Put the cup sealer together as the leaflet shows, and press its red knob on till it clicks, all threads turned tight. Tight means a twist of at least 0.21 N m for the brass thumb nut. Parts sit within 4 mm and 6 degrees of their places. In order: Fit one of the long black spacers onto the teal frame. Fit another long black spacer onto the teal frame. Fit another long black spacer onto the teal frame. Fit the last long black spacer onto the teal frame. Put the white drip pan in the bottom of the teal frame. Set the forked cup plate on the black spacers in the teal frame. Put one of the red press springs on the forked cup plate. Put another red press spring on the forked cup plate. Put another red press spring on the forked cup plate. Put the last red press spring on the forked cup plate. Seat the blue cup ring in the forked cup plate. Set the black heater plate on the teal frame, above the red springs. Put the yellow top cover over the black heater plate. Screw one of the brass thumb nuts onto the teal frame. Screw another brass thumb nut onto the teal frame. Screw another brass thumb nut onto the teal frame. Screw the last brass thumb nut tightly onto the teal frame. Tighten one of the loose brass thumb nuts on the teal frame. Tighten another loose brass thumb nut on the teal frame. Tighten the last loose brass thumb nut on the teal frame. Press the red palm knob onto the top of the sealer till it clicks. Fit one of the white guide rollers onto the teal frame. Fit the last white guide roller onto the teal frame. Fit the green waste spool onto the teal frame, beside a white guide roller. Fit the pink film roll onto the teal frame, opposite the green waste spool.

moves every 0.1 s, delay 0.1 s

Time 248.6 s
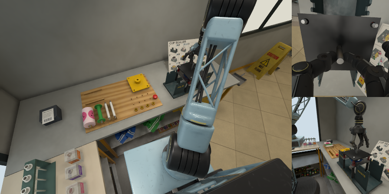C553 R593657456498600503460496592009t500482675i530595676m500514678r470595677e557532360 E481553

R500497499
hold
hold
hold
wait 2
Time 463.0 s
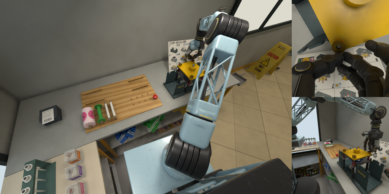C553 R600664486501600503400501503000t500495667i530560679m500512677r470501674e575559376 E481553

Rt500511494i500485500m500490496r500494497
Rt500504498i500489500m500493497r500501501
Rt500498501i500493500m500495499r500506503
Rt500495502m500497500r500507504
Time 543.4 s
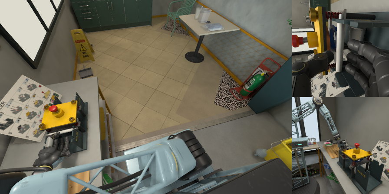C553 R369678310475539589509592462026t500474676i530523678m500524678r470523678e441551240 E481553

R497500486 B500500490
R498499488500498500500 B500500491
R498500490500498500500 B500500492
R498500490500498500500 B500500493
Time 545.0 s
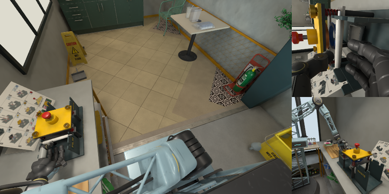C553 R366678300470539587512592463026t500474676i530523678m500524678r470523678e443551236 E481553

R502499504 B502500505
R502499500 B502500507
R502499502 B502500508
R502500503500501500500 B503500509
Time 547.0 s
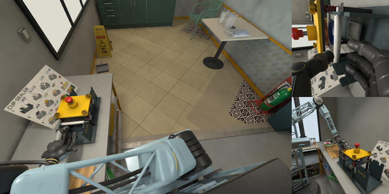C553 R380678322487538591503592462026t500474676i530523678m500524678r470523678e441549244 E481553

R514500518500505500500 B509500526
R514499519500505500500 B510500526
R514500520500506500500 B510500526
R515500519500506500500 B509500527
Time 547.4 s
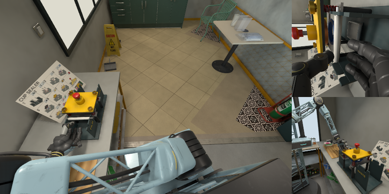C553 R385678329494539592500592461026t500474676i530523678m500524678r470523678e440549248 E481553

R515500518500505500500 B509500527
R516499518500505500500 B509500526
R516499520500506500500 B509500525
R516500520500506499500 B509500525
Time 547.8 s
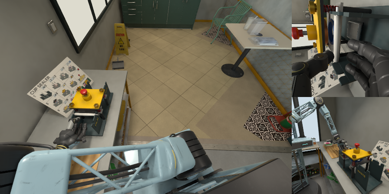C553 R392678337501539592498592461026t500474676i530523678m500524678r470523678e439549252 E481553

R516500518500505500500 B508500525
R517500517500505500500 B508500524
R517499516500505500500 B508500523
R516500517500505500500 B508500522
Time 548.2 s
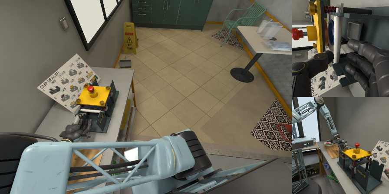C553 R399678344507538592495592462026t500474676i530523678m500524678r470523678e438548256 E481553

R515500517500505500500 B508500521
R515499514500504500500 B507500520
R515499513500504500500 B507500519
R515500513500504500500 B506500518
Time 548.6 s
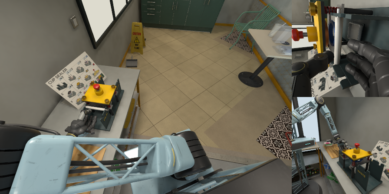C553 R405678351513538591493592462026t500474676i530523678m500524678r470523678e438548259 E481553

R514500513500504500500 B506500517
R513500512500504500500 B505500516
R512499510500504500500 B505500514
R512500510500504500500 B505500512
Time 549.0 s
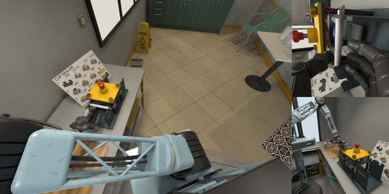C553 R411678356518538591491592463026t500474676i530523678m500524678r470523678e437548262 E481553

R511500510500503500500 B504500511
R510500509500502500500 B503500510
R508499507500502500500 B503500508
R507499506500502500500 B503500506
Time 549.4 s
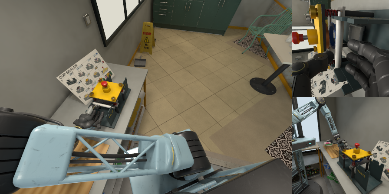C553 R415678359521538590489592463026t500474676i530523678m500524678r470523678e437547264 E481553

R506500507500502500500 B502500505
R506500505500502500500
R505500504
R503500504
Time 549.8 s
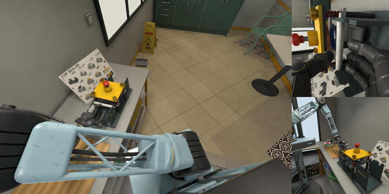C553 R417678361524538589488592463026t500474676i530523678m500524678r470523678e437547266 E481553

R502500503500501500500
R502499501
hold
hold
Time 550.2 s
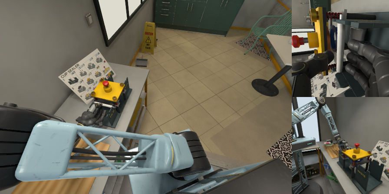C553 R418678362524538589488592463026t500474676i530523678m500524678r470523678e437547266 E481553

R500500500
hold
R500500500
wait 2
E504500
E520498
E549494
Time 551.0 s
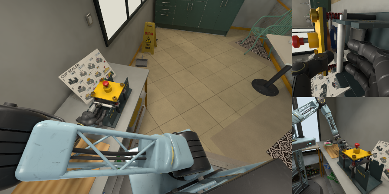C553 R418678362525538589488592464026t500474676i530523678m500524678r470523678e437547267 E481553

E584490
E616487
E639485
E650483
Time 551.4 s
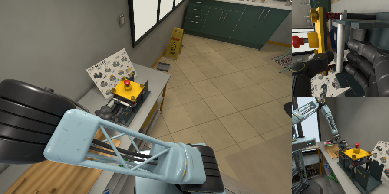C551 R466679380553538575476592470026t500474676i530523678m500524678r470523678e451548284 E501551

E648483
E634485
E608488
E572492
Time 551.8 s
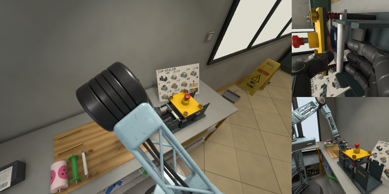C547 R554680371587538532463592488026t500474676i530523678m500524678r470523678e488549299 E535547

hold
hold
hold
hold
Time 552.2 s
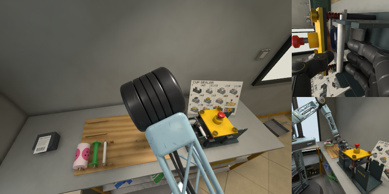C546 R579680357591538516462592495026t500474676i530523678m500524678r470523678e500550299 E546546

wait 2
R500499500
R500493500
R499487499
R494483498500500502500
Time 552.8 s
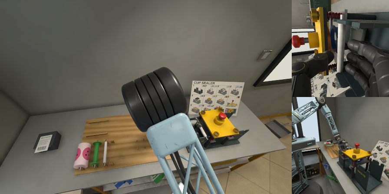C546 R579678357591538515462592495026t500474676i530523678m500524678r470523678e501547298 E546546

R487483497499500504500t500498500i500502500m500502500r500502500
R476489495499500507500
R467497493498500510500i500502500
R460502492498500512500
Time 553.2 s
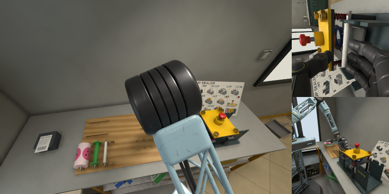C546 R572673355588545515455589494029t500473676i530525678m500525678r470525678e505539291 E546546

R459502492498501512500
R458502491498501512500
R458503491498500513500
R458503491498500513500
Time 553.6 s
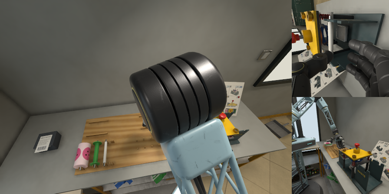C546 R554674352579560514441580492030t500472676i530525678m500526678r470525678e508533285 E546546

R458503491497500513500
R457503492497501513500
R458503491498501514500
R459503491498500514500
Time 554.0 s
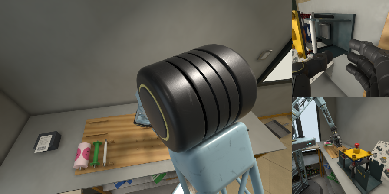C546 R537676348567573512428568490030t500472676i530525678m500526678r470525678e512528281 E546546

R458503491498500513500
R458503492497500513500
R457504492497500513500
R459503491497501514500e505496496
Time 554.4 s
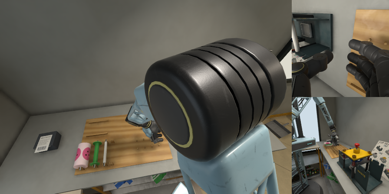C546 R519677345553584509417554488030t500472676i530525678m500526678r470525678e515525278 E546546

R459503491498501514500
R458503491498500514500
R458504492498500513500
R458504492497500513500
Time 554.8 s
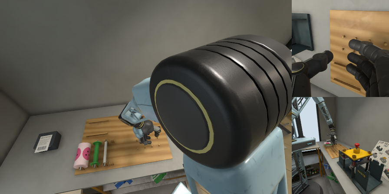C546 R501679341537593507408537487030t500472676i530525678m500526678r470525678e516524277 E546546

R458504491497500513500
R459504491498500514500
R459504491498500514500
R459504492497500514500
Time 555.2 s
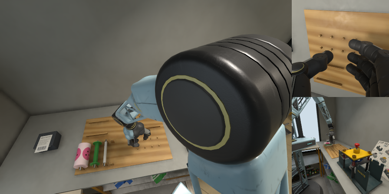C546 R483680337519598504403520486030t500472676i530525678m500526678r470525678e518524278 E546546

R459504492497500513500
R458504492498501513500
R458504491498501514500
R459504491498500514500
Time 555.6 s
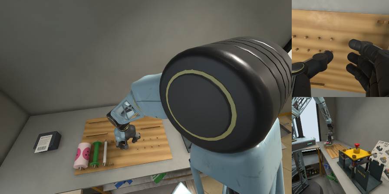C546 R465682334502600501401502486030t500472676i530525678m500526678r470525678e520526282 E546546

R459505492497500514500
R458505491497500513500
R458504492498500513500
R460504491498500513500e504511516
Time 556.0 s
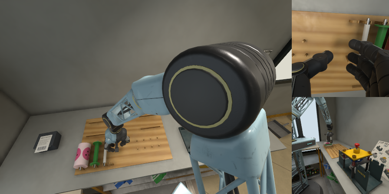C546 R448683330484599498402484486030t500472676i530525678m500526678r470525678e521530288 E546546

R462505492498500513500e505512518
R468508493498500512500e504514520
R475512495499500509500e502516520
R485520497499500506500e499517520
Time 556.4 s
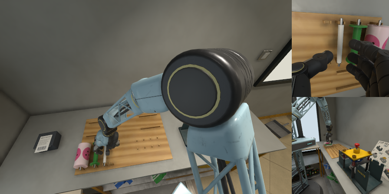C546 R433686327469595495406468486030t500472676i530525678m500526678r470525678e522535295 E546546

R492525498e496518518
R498521499e496514513
R500513499e497509508
R501506499e499503504
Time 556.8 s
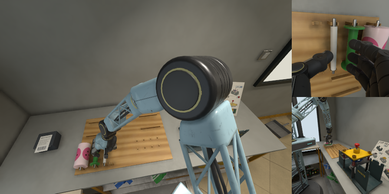C546 R430694326466594495407465486030t500472676i530525678m500526678r470525678e520540300 E546546

Re499501501
hold
R500499500
hold
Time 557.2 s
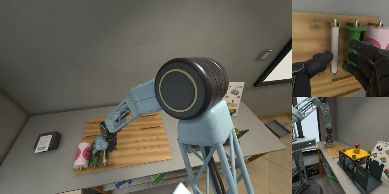C546 R430695326465594495407465486030t500472676i530525678m500526678r470525678e519541300 E546546

hold
R500507502
R499514505
R498523507
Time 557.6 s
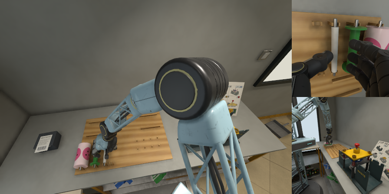C546 R429697327465594495407465486030t500472676i530525678m500526678r470525678e518543302 E546546

R498526506501501500500
R500522503
R500514501
R501507500
